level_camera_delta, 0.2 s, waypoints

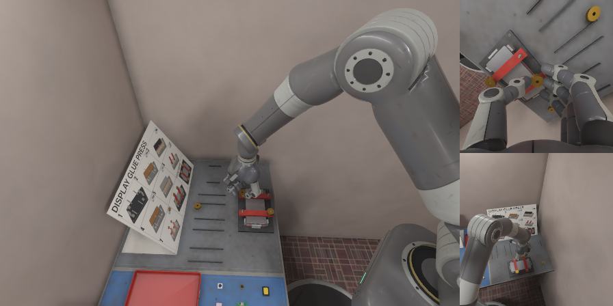R 71 707 518, 0 100 0, -72 0 70, 22, tips 0 -22 175, 30 17 177, 0 23 179, -30 18 177. Base. Camera 810, 2 70 72, 100 -3 0

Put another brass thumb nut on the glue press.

R522499504499452499485t500505498i500501500m500491497r500500500 B500500500
